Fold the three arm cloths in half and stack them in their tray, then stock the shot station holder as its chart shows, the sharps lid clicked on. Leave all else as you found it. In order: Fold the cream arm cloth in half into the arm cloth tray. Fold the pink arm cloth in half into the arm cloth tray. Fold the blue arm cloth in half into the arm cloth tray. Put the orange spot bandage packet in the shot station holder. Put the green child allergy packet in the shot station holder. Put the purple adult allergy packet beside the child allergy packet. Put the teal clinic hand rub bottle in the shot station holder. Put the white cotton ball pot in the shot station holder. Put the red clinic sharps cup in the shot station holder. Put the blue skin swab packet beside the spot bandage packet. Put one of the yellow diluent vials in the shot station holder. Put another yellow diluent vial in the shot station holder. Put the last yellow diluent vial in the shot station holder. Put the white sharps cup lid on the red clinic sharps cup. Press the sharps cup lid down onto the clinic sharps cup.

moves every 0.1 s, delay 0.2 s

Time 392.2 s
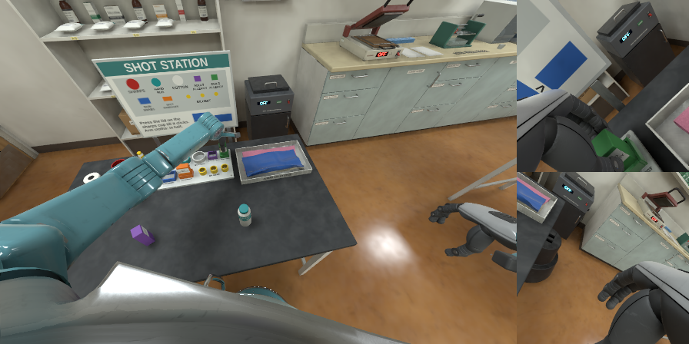C551 R610603284500600500523500597062t515508624i521586625m504585625e631515205 L461636396500600502516502401023t515473625i522434626m504435626e431581306

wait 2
Lt501495499i499503499m500502499
Lt500501500i500501500m500501500
Li500499500m500499500
Lt500501500i500498500m500498500
Lt500502500i500497500m500497500
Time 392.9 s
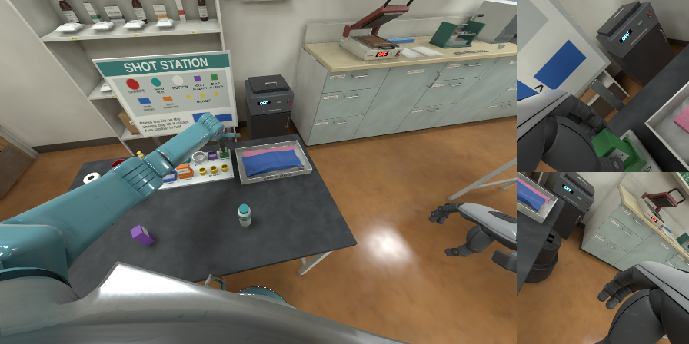C551 R610603284500600500523500597062t515508624i521586625m504585625e631515205 L461637396500600502516502401025t515474625i522434626m504434626e431581306

Lt500503500i500497500m500497500
Lt500508500i500493500m500492500
Lt500506500
hold
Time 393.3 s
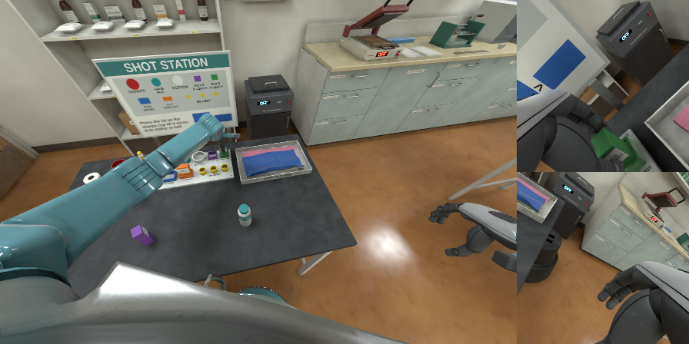C551 R610603284500600500523500597062t515508624i521586625m504585625e631515205 L461637396500600502516502401030t515476625i522431626m504431626e431581306

hold
Li499500500
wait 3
L500497500
L500494500i500499500
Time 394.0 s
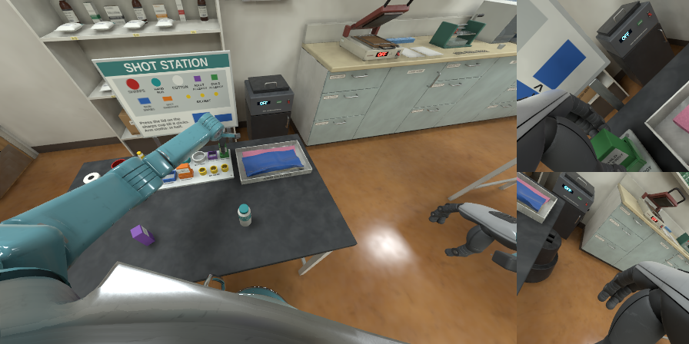C551 R610603284500600500523500597062t515508624i521586625m504585625e631515205 L461637396500600502516502401042t515482625i521425626m504424626e431581306

L500488500
L500484499t500501500m500499500
L498480497500501500500i500499500
L496479493500502500500
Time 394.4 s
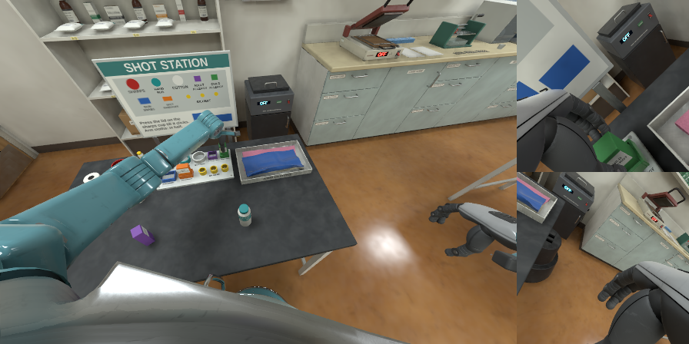C551 R610603284500600500523500597062t515508624i521586625m504585625e631515205 L461633396500600502516502401042t515482625i521424626m504424626e430581306

L491483485500505500500
L487488476500508501500t500501500
L483493469499509501500
L481495466499510500500e457500478
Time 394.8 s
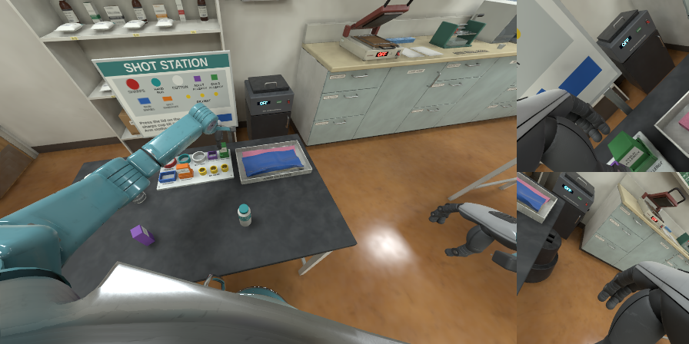C551 R610603284500600500523500597062t515508624i521586625m504585625e631515205 L460626393500600503513503401044t515482625i521424626m504423626e423580305

L480497464499511500500e456496476
L480497463499512500500t500501500i500499500m500499500
L480497464499511500500
L480497464499511499500
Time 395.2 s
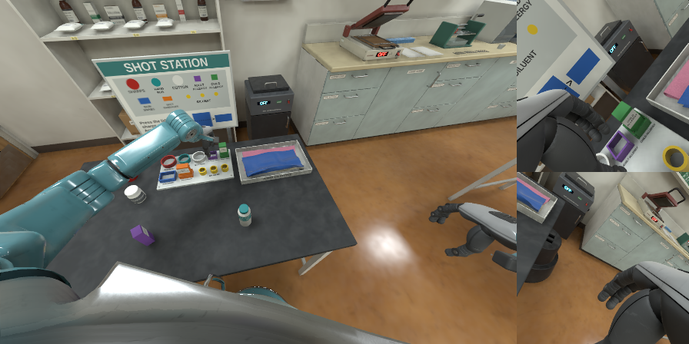C551 R610603284500600500523500597062t515508624i521586625m504585625e631515205 L451623377499600503496502400045t515483625i521423626m504423626e406581296

L480497464499511499500
L480496464499511500500i500499500
L480496465499511500500
L480496465499511500500
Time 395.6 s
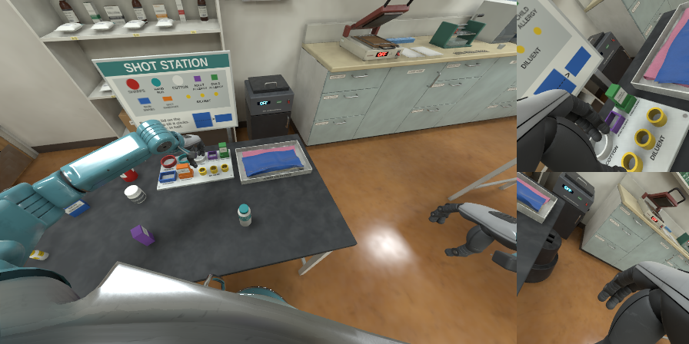C551 R610603284500600500523500597062t515508624i521586625m504585625e631515205 L443622362500600502480502402046t515484625i521423626m504422626e390576284

L481497465499511500500
L481497464499511500500t500501500m500499500
L480497464499511500500
L480496464499511500500
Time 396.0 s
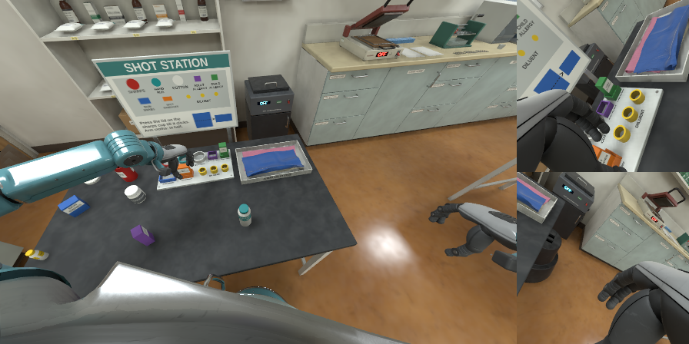C551 R610603284500600500523500597062t515508624i521586625m504585625e631515205 L435620347500600502465501406047t515484625i521422626m504422626e377562274

L481496464499511500500
L481496464499511500500t500501500i500499500
L480496464499511500500
L480496464499511500500m500499500
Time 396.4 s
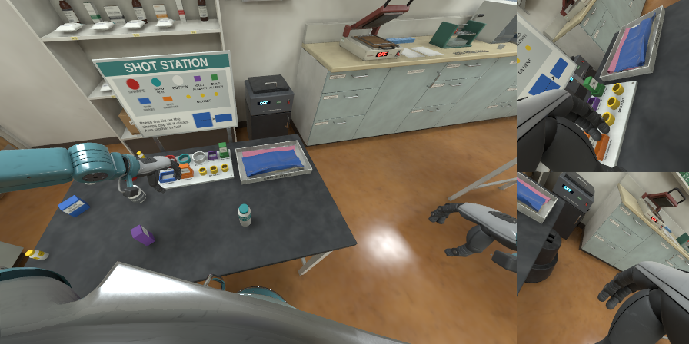C551 R610603284500600500523500597062t515508624i521586625m504585625e631515205 L427619332499600501450501413048t515485625i521422626m504422626e370537267

L481497464499511500500
L481499465499511500500
L482503465499511500500
L483507466500510500500
